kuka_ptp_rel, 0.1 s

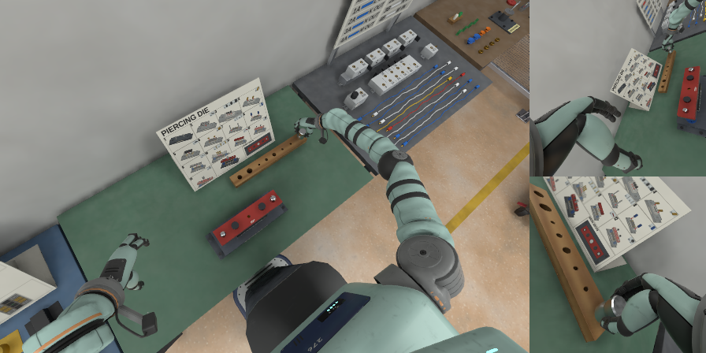R joints 44 54 -60 42 125 -40 -38, 553 -462 923, 0 0 -100, 94 34 0, 26, tips 14 19 105, 20 58 105, 5 57 105. L joints 73 92 -50 131 114 -76 54, 381 223 1290, 0 0 -100, -87 50 0, 66, tips 12 0 104, 20 -79 105, 5 -79 105. Torso joints 417. Base. Camera 244 64 1844, 24 -27 -93, -60 -80 8

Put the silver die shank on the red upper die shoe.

R: PTP_REL {A1 0.19, A2 1.53, A3 -0.63, A4 2.59, A5 -0.61, A6 -0.01, A7 1.73}
R: GRIP(11.0)
L: PTP_REL {A1 0.00, A2 0.04, A3 0.01, A4 0.05, A5 0.01, A6 0.01, A7 0.02}
L: GRIP(65.6)
